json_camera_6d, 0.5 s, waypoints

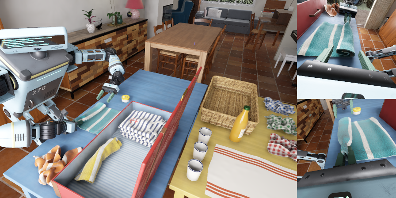R -405 133 1079, 37 -9 93, 92 17 -35, 9. L -305 2 1246, -42 77 -47, -87 -21 44, 79. Base. Camera 740, 4 -84 -54
{"right": {"position": [-0.405, 0.133, 1.079], "rotation": [0.123, -0.982, -0.142, 0.921, 0.167, -0.352], "gripper": 0.009}, "left": {"position": [-0.305, 0.002, 1.246], "rotation": [-0.242, -0.600, -0.762, -0.874, -0.206, 0.440], "gripper": 0.079}, "base": [0.000, 0.000, 0.000]}

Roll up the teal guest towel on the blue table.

{"right": {"position": [-0.405, 0.134, 1.079], "rotation": [0.124, -0.981, -0.150, 0.921, 0.169, -0.350], "gripper": 0.005}, "left": {"position": [-0.322, 0.040, 1.235], "rotation": [-0.236, -0.603, -0.762, -0.877, -0.205, 0.435], "gripper": 0.090}, "base": [0.000, 0.000, 0.000]}
